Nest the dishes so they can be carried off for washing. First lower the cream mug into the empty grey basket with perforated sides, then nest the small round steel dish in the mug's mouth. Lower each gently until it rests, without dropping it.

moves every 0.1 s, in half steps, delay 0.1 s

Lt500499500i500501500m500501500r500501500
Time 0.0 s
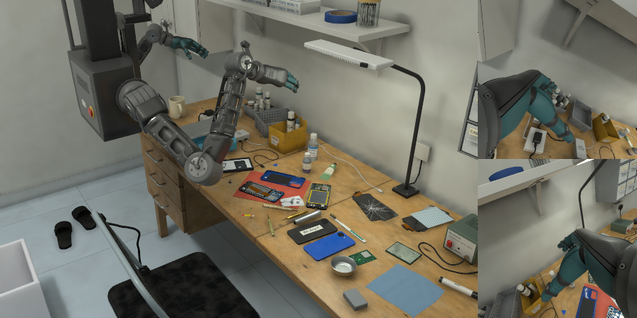C528 R531634639519564575597501474096t515488623i521606624m504606625r487607622e467675562 L449646776565555447440494420096t515512623i521394624m504394625r487393622e342687784

R503504490500502500500 L493506504501498502500t500496501i500502501r500505500
R507508475498506501500 L481514509505498506500t500482504i500511503m500508500
R512518453495510503500 L459528517507494511500t500498501i500503501m500504500
R517528430494516505500 L440540526510492516500
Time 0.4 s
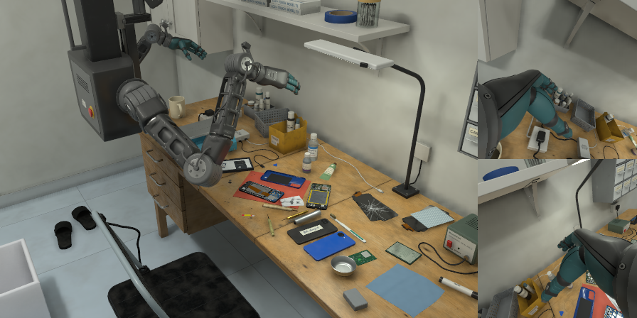C528 R533636634521565573596502470096t515488623i521606624m504606625r487607622e465677561 L445649778564559451442494419086t515502626i521402626m504399625r488398622e337687784

R520536412494520507500 L425552534513490519500
R520538404491522508500 L418556536515488521500
R519540401491522508500 L418558536515486521500
R517540401492524506500 L418558536516488522500
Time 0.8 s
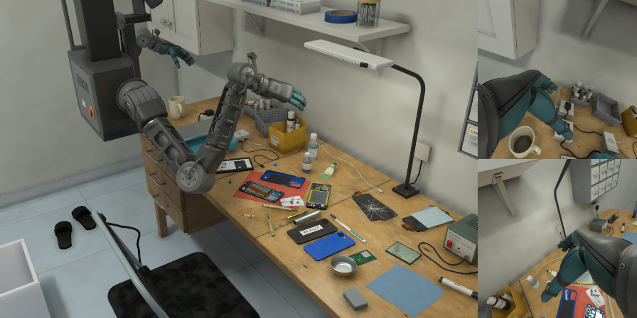C528 R537644614529570566590504456096t515488623i521606624m504606625r487607622e459684561 L428661786559572462450495413094t515508624i521399626m504399625r487398622e323690776

R515542400489524507500 L418560538516488522500
R513542402489522507500 L420560537514488523500
R511542401491522508500 L427566535514488523500
R508542402492524506500e466514490 L435574531515488521500
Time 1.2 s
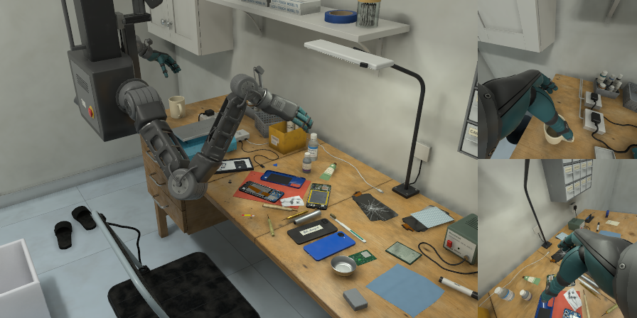C528 R540652595534574557582505443096t515488623i521606624m504606625r487607622e454688560 L413673794550582474458498409094t515508624i521399626m504399625r487398622e315694768

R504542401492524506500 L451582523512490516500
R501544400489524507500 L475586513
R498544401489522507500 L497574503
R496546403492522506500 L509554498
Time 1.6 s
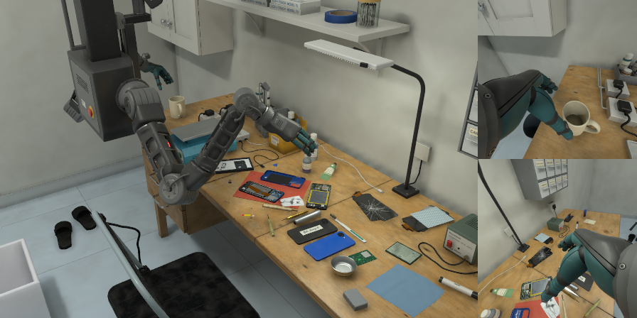C528 R541662570540580544570505428096t515488623i521606624m504606625r487607622e445692559 L404692798544588482463500407094t515508624i521399626m504399625r487398622e306700751

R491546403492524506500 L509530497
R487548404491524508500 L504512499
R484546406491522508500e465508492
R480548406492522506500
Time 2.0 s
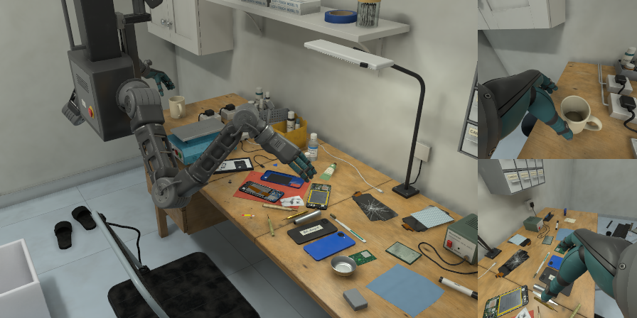C528 R538672549542584533557504418096t515488623i521606624m504606625r487607622e439695558 L406695798544588482463500407094t515508624i521399626m504399625r487398622e305701749

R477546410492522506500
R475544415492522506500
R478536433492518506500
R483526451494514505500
